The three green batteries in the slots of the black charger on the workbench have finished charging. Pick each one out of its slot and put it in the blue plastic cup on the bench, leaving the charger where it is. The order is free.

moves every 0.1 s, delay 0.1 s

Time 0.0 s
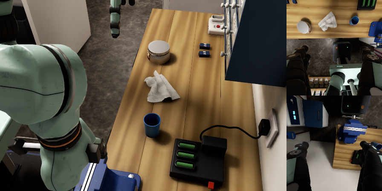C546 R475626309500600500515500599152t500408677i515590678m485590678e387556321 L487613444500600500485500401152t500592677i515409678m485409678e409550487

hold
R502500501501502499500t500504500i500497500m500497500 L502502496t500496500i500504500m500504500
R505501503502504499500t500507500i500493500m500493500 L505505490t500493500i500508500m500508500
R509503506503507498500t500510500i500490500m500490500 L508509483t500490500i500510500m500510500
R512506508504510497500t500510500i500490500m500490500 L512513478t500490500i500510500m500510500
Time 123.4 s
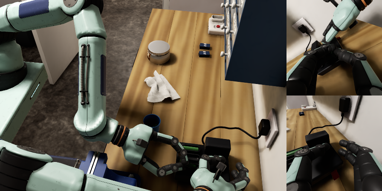C546 R565688357555543571577505437028t500474676i515524678m485524678e443629319 L529684358589539479462541417000t500510676i515496675m485483679e458604445

R499509500 Li500503499m500513495
R499508500
R500509500
L500499500
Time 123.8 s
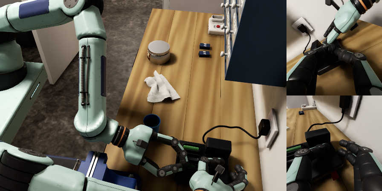C546 R565690357556543571577505437028t500474676i515524678m485524678e443631319 L529685358589540479462541417000t500510676i515497675m485484679e458605444

hold
Rt500500501
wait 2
L501496500
L501494500
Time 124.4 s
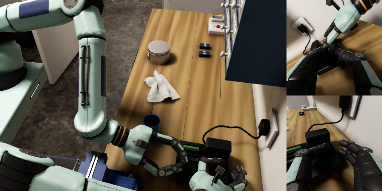C546 R565690357555542572577506437028t500474677i515524678m485524678e443632319 L529685358589540479462541417000t500510676i515497675m485484679e458605444

L502493500
L502493500
Rt500499501 L502493499
Rt500498501 L501493499
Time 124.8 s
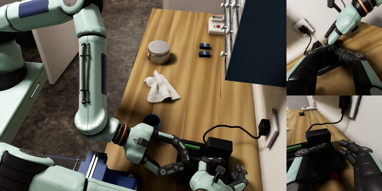C546 R565690357555542572577506437027t500475676i515524678m485524678e443632319 L530682358589540479462541417000t500510676i515497675m485484679e458604445

R499510500
L500496500
Rt500497501
hold
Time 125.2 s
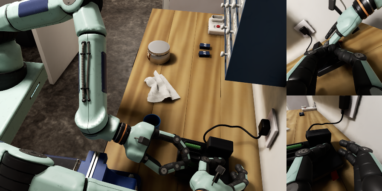C546 R565690357556542572577506437026t500475677i515524678m485524678e443632319 L531681358589540479462541417000t500510676i515497675m485484679e458603445

hold
R499511500t500497501 L500499502498502500500t500488495i500504498m500514494e500497505
R499512500t500496501 L500500503497505500500t500487494i500505498m500516494e502496511
R499513501 L500500505496507501500e499489513
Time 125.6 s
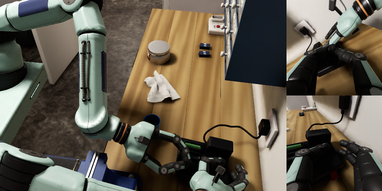C546 R565690357556542572577506437027t500475677i515524678m485524678e443632319 L531681358589539478461540417000t500510676i515497675m485484679e458603446

R499515501 L501499504497507502500t500486494i500505498e498489511
R499516501497500500500 L502498503498506503500
R499517500 L502497502499504502500
hold
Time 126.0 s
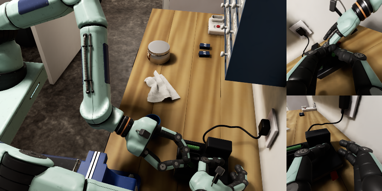C546 R565690357556541572577507437028t500474676i515524678m485524678e443632319 L531681359586540468453536420000t500510677i515498675m485484679e458600452

hold
Rt500499501 L500499500
L500499500i500505498m500517493
Rt500500501
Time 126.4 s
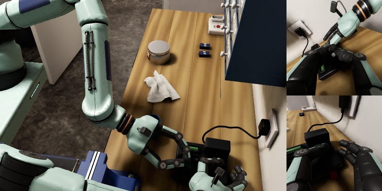C546 R564691357556541572577507437030t500472677i515524678m485524678e443633319 L531681360585541466451535420000t500510677i515498675m485484679e458599453

L499499497503497498500
L497499495506494497500
Rt500500501 L497499493508492496500
L497499494508491496500
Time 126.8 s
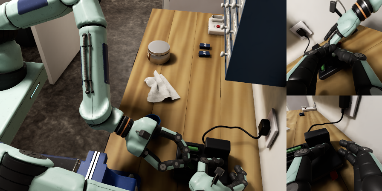C546 R564691357556541572577507437029t500473677i515524678m485524678e443633319 L531680359587540471455540420000t500510677i515498675m485484679e457599448

Rt500501500 L497500494508491496500
R501515501 L498503495508492497500
L500504496505495499500
L501502499502498500500
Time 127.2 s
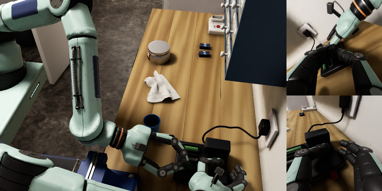C546 R564691357556541572577507437029t500473677i515524678m485524678e443633319 L529680357592538486467551420000t500510677i515498675m485484679e452600435

Rt500501501
hold
Rt500501501
L501500500
L500497501
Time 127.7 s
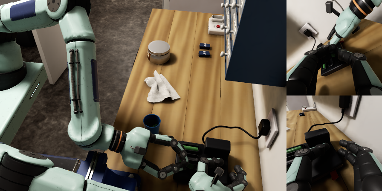C546 R564691357556541572577507437028t500473677i515524678m485524678e443633319 L529680356592538489469552421000t500510677i515498675m485484679e451600433

L499492501
L499489501
L500493500
Rt500502500 Lt500488495i500503498m500515494
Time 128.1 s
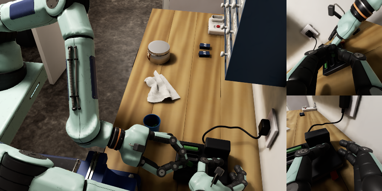C546 R564691357556541572577507437028t500474677i515524678m485524678e443633319 L528677357592538489469552421000t500510677i515498675m485484679e451597434

Lt500493497i500500499m500512495
Lt500495498i500499501m500511496
hold
Lt500494498
